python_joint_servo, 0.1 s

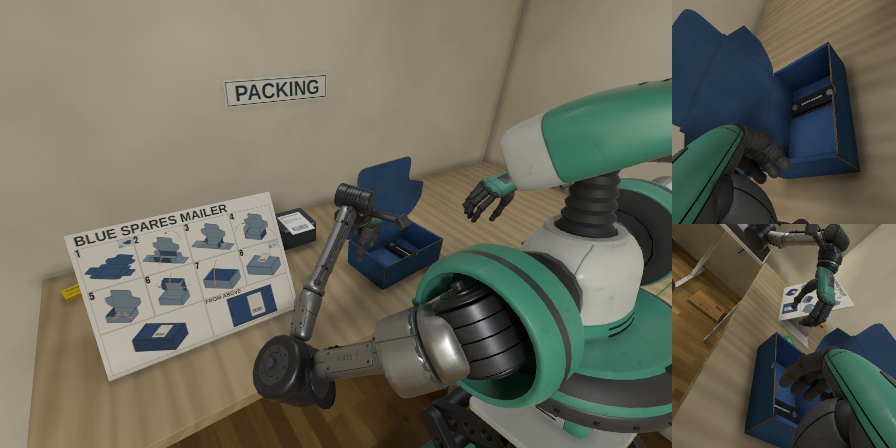R joints 39 114 -39 123 159 -54 -93, 374 -284 970, 17 23 -96, 13 96 25, 68, tips 15 5 124, 21 88 125, 4 88 125, -12 88 121, -28 90 109. L joints 52 39 -35 125 63 -85 -2, 455 71 946, 10 3 -99, -51 86 -3, 50, tips 15 -14 124, 21 -79 125, 4 -79 125, -12 -80 121, -28 -82 109. Torso joints 206. Base. Camera -88 549 1456, 70 -49 -52, -56 -83 3
right.servo_j([0.688, 1.984, -0.679, 2.139, 2.774, -0.940, -1.625])
right.gripper.move(0.068)
right.move_thumb(0.015, 0.005, 0.124)
right.move_index(0.021, 0.088, 0.125)
right.move_middle(0.004, 0.088, 0.125)
right.move_ring(-0.012, 0.088, 0.121)
right.move_little(-0.028, 0.090, 0.109)
left.servo_j([0.910, 0.687, -0.606, 2.180, 1.095, -1.490, -0.034])
left.gripper.move(0.050)
left.move_thumb(0.015, -0.014, 0.124)
left.move_index(0.021, -0.079, 0.125)
left.move_middle(0.004, -0.079, 0.125)
left.move_ring(-0.012, -0.080, 0.121)
left.move_little(-0.028, -0.082, 0.109)
torso.move(0.206)
base.move(0.000, 0.000, 0.000)

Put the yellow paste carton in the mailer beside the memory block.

right.servo_j([0.688, 1.984, -0.679, 2.140, 2.773, -0.940, -1.624])
right.move_little(-0.028, 0.091, 0.109)
left.servo_j([0.790, 0.865, -0.445, 2.279, 1.166, -1.476, 0.031])
